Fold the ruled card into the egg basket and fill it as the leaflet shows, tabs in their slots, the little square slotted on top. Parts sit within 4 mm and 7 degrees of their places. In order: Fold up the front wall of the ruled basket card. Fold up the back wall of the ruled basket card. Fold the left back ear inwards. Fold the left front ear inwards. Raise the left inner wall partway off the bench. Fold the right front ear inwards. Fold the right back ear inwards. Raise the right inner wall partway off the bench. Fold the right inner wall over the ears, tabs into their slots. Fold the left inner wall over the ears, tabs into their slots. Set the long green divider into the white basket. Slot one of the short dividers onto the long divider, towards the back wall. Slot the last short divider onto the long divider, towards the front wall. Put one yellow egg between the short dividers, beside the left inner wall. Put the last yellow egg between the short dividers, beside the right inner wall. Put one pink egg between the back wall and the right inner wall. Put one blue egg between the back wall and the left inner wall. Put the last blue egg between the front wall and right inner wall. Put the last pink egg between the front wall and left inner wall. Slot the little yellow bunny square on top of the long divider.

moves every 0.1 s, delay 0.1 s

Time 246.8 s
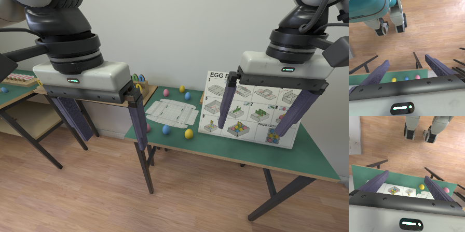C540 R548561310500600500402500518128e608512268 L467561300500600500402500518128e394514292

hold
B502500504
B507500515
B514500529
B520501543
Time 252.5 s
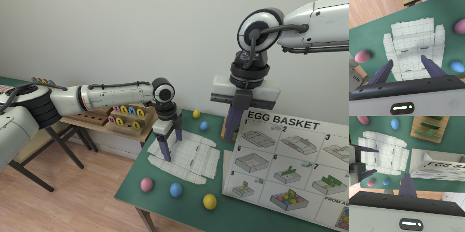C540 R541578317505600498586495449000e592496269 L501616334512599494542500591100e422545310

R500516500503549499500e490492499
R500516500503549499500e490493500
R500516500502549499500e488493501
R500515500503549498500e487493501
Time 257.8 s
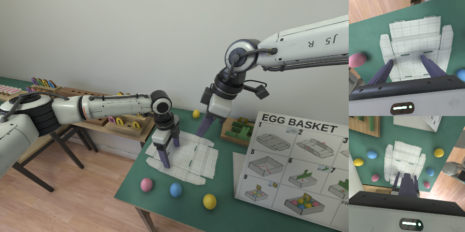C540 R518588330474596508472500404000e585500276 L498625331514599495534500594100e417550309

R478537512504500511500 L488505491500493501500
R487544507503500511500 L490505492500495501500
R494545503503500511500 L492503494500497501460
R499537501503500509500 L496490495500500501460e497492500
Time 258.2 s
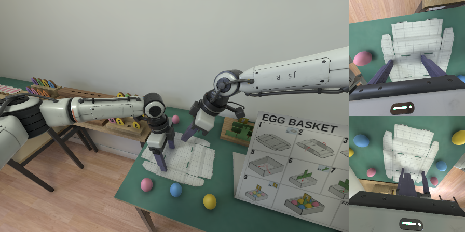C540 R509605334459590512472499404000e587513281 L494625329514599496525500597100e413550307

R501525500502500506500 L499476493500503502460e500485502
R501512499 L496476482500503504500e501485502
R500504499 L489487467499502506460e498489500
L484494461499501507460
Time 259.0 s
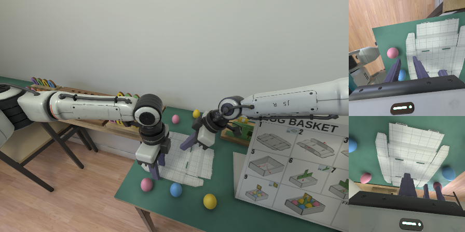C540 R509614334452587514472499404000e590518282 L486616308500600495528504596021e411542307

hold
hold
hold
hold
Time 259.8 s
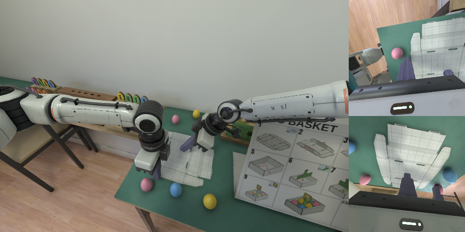C540 R509621334453587515470500405000e589521283 L485622305499600495530506595000e412546307

R501527499 L500517501
R502518499 L502508505
R502519499 L503503510
L503501511
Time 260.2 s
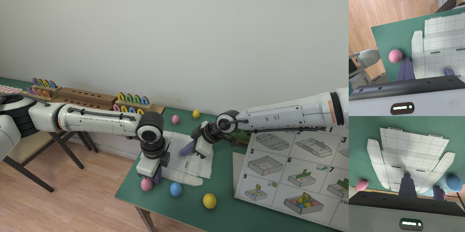C540 R509624335451586517469501405000e589524285 L486626307499600495531506595000e412548308

L502499508
L501496505
L500493504
L501491505
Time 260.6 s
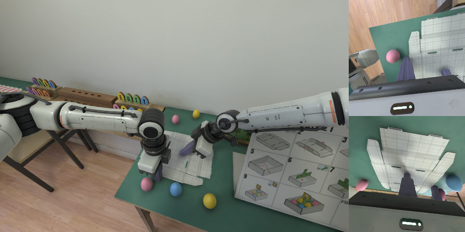C540 R509624335451586517469501405000e589523284 L486625308499600495531506595000e413548308

L501491506
L502491507
L502490509
L503490511
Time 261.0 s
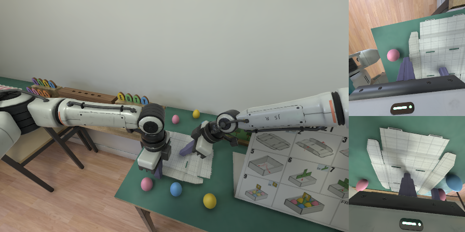C540 R509624335451586517469501405000e589523284 L486621309499600494531506595000e413546308

L503491512e504490502
L504491514e504491502
L505493517
L506496520
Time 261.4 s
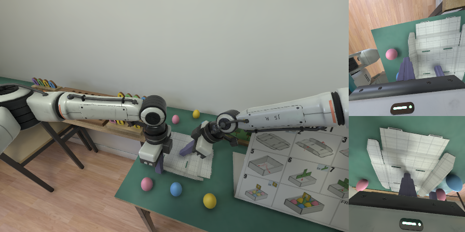C540 R509624335451586517469501405000e589524285 L488617313498600494531506595000e414543309

L507500522
L507507523
L506513521
L505515517
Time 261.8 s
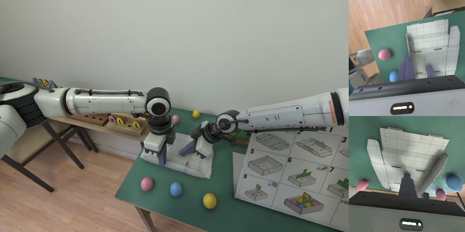C540 R508624335451586517469501405000e589523284 L490618321499600495531506595000e418544310

L504508513
L502494508
L502481508
L507484523503500499500
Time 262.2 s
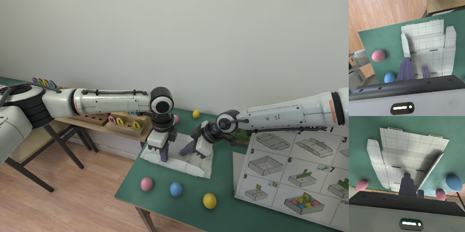C540 R509624335451586517469501405000e589523284 L491615324499600495530505595000e419543311

L512496539505500499500
L514504546505500498500e520499505
L515506547505500498500e520499504
L515506548506500498500e522500504
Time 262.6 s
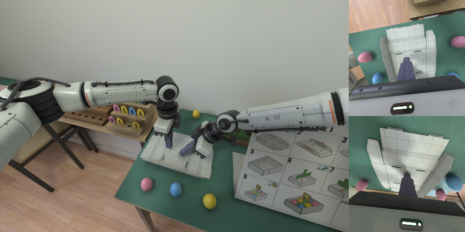C540 R509624335451586517469501405000e589524284 L497615342501600502531498595000e427543312

L515506548507500498500e522501503
L515505548507500498500
L515507547506500498500
L513516540505500498500
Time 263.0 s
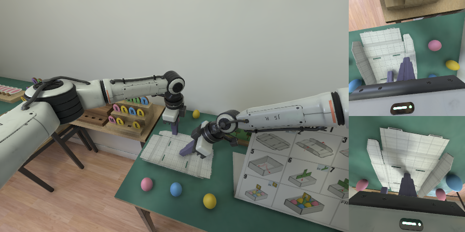C540 R509624335451586517469501405000e589524284 L503617362503599511530489595000e438544314

L510524531504500498500
L506523518503500499500
L502518506
L499511497
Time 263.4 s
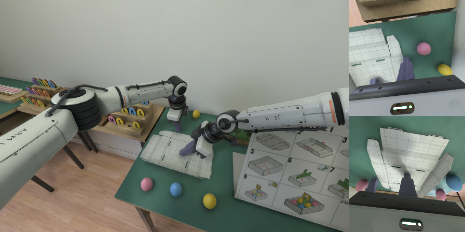C540 R509624335451586517469501405000e589524284 L506625369505599514530485594000e445548313

L497505493
L498501494
L498499495
L499497495
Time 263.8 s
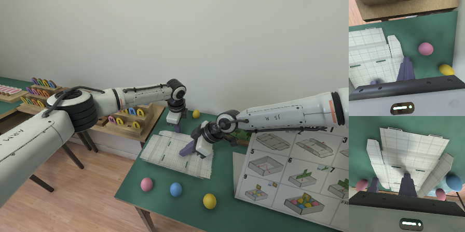C540 R508624334451586517469501405000e589523284 L505625368505598517530483594000e442549313

L499496495
L498496493
L498495492
L498494491
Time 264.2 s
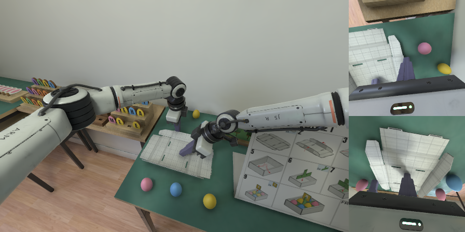C540 R508624334451586516469501405000e589524284 L505622367505598517530482594000e440547313

L497493491e494493500
L497494490e493492500
L497496489
L496498487
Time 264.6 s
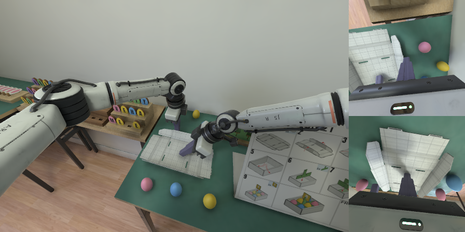C540 R508624335451586517469501405000e589523284 L504617365505598517530482594000e438543314

L495498485
L495501483
L494504482
L494510480
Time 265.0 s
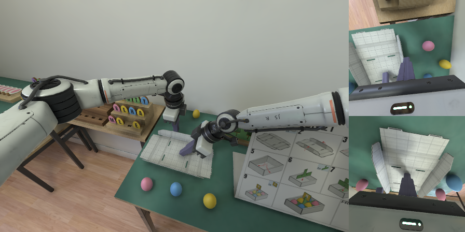C540 R509624335451586517469501405000e589523284 L502615359505598517530482594000e432542313

L494514481
L495518484
L496514489
L497496494
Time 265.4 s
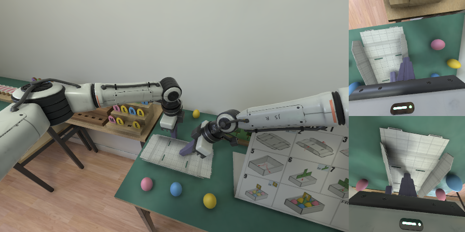C540 R508624335451586517469501405000e589523284 L500618353505599516530483594000e428544313

L498482497
L500484499
hold
L500501502
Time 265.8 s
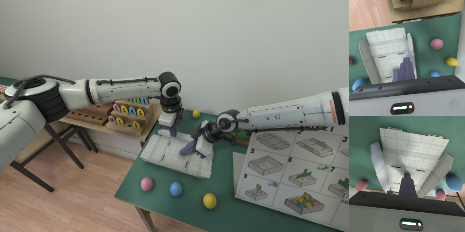C540 R508624335451586517469501405000e589523284 L500613351505599515530484594000e427541313

hold
hold
hold
L500503503
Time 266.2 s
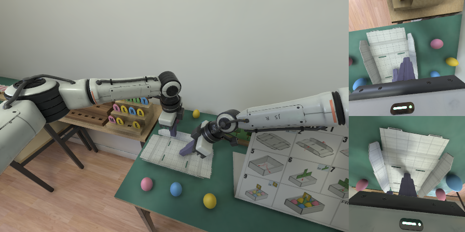C540 R508624335451586517469501405000e589523284 L500613351505599515530484594000e427541313

L500504504
hold
hold
L499501505499500499500
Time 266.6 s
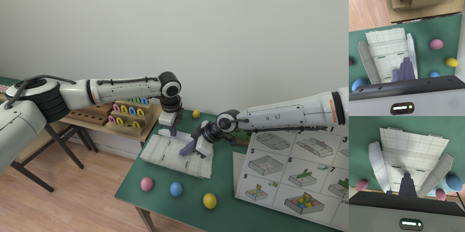C540 R508624335451586517469501405000e589523284 L500613352505599515530484594000e428542313

L491500520494501496500
L481498535489501494500e500500500
L478499539488501493500
L481500537489501494500
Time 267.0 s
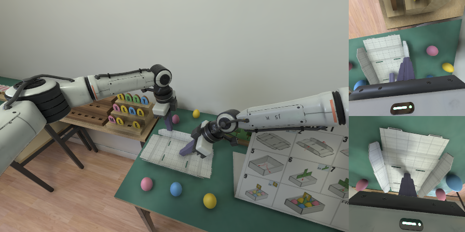C540 R509623335451586517469501405000e589523284 L493611363513599502530494595000e429542313

L486510528492500495500
L493527514496500498500
L494532496499500500500
L490520477
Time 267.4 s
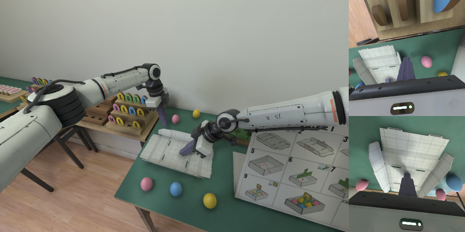C540 R508623334451586517469501405000e589523284 L489619368517598494531501595000e433547313

L489506465e455500492
L496501463e465497492
L508499467e481496495
L519498473
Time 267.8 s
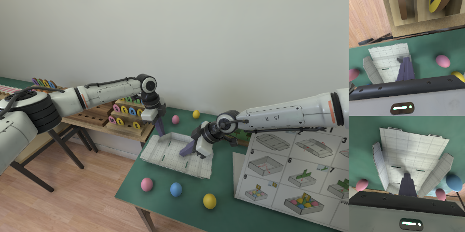C540 R509624335451586517469501405000e589524284 L488621353517598495530499595000e418548310

L526500481
L531506491
L531511501
L524512511
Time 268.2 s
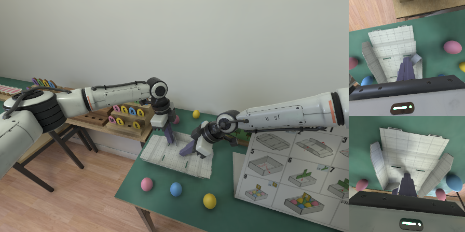C540 R508624335451586517469501405000e589524284 L500622348517598495530500595000e426549312

L511510508
L496507490
L487503474
L485498469
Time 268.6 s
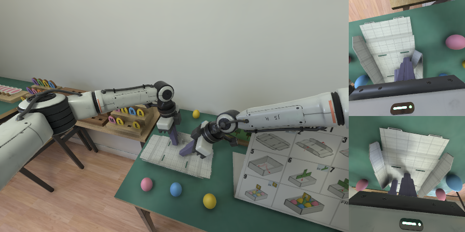C540 R509624335451586517469501405000e589524284 L500624344517598495531500595000e424550311

L481488469e467491492
L471471469e461482489
L463467469e456482484
L461481469e457490480
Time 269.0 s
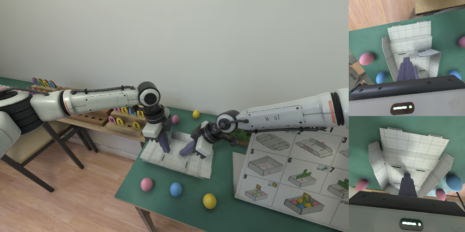C540 R508624335451586517469501405000e589524285 L489614330517598496530499595000e407545306

L461496470e459495477
L461502470
L469509476
L484525490
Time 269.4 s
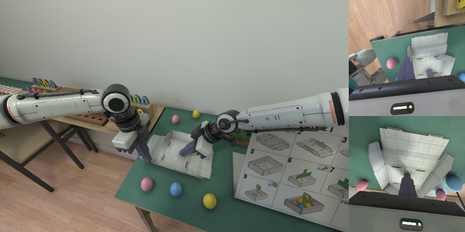C540 R509624335451586517469501405000e589524284 L475613318517598496530499595000e394543298

L499530508
L508519529
L514506539
L520499536
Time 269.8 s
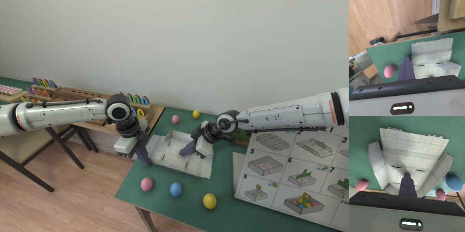C540 R509624335451586517469501405000e589524284 L476621325517598494531500595000e396547299

L526498525
L531497515e527496516
L533499504
L532505492
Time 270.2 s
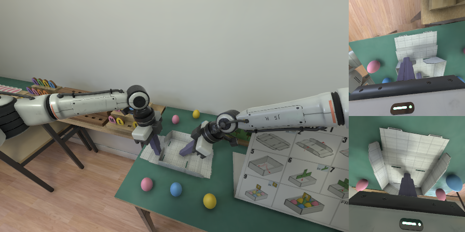C540 R508624335451586517469501405000e589524284 L488620332516598494531500595000e408547306

L525511484
L513513480
L505510490
L503506513
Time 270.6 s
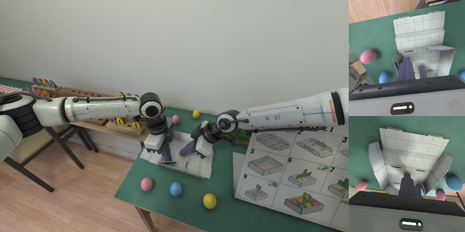C540 R509624335451586517469501405000e589524284 L495624325517598495530500595000e412549308

L506502531
L507498538
L506492531
L503482517
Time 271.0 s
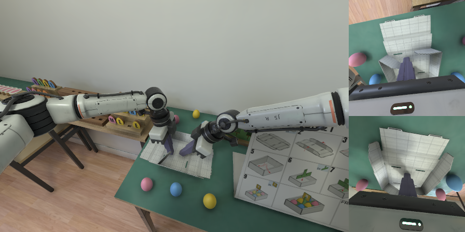C540 R508624335451586517469501405000e589523284 L498622338517598494531501595000e419549310

L500475506502505500500
L497471503504517501500e500480502
L491476504505526503500
L482487507505530503500
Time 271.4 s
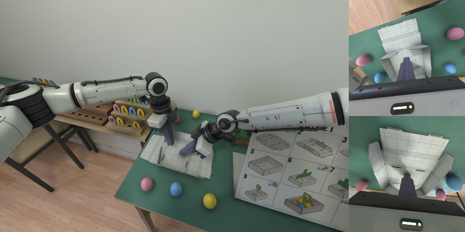C540 R509624335451586517469501405000e589524284 L497611339515599496546497589000e419544310

L475498509504532503500
L473507510504533504500
L474512510504533504500
L473515509503533504500
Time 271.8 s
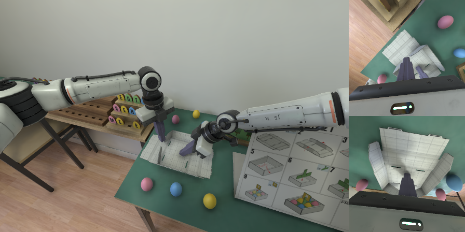C540 R508624335451586517469501405000e589524284 L485611343507600498586495551000e414542309

L473515509503533504500e489499496
L473515510503532504500
L474513510502532504500
L474514510501533505500
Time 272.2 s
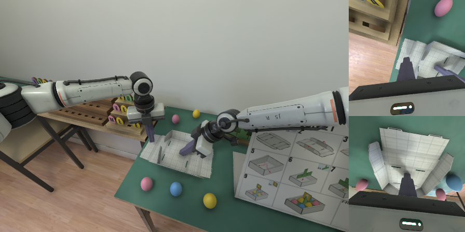C540 R508623335451586517469501405000e589523284 L473616346500600500600500505000e409542307

L477513509500530504500
L482510507500522503500
L489507505500514502500
L496504503
